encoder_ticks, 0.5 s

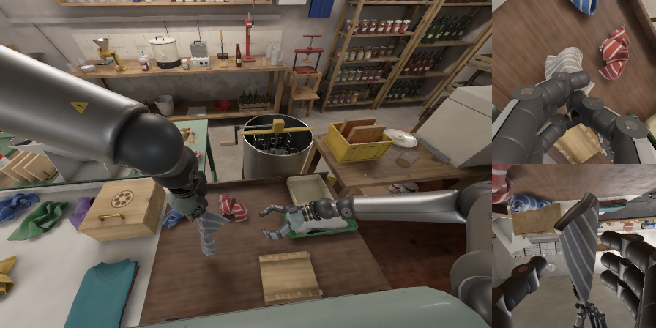R joints 69 62 -122 105 4 38 -46, 398 -114 151, 0 95 -30, -100 0 0, 54, tips 0 -37 145, 23 34 146, 0 35 147, -23 35 147. L joints 137 19 -118 140 -60 12 -16, 386 109 347, 23 9 -97, 75 -65 12, 0, tips 0 4 144, 23 6 144, 0 -9 150, -23 4 144. Torso joints 848. Base. Camera 134 -10 775, 68 -7 -73, -11 -99 0
2836,2752,654,3237,2089,2478,1525,54,0,-37,145,23,34,146,0,35,147,-23,35,147,3612,2268,701,3637,1360,2181,1863,0,0,4,144,23,6,144,0,-9,150,-23,4,144,848,0,0,2048

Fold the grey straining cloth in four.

2833,2708,669,3206,2084,2499,1535,41,0,-30,145,23,27,147,0,28,147,-23,27,147,3612,2268,701,3637,1360,2181,1863,0,0,-3,140,23,5,144,0,5,144,-23,4,144,848,0,0,2048
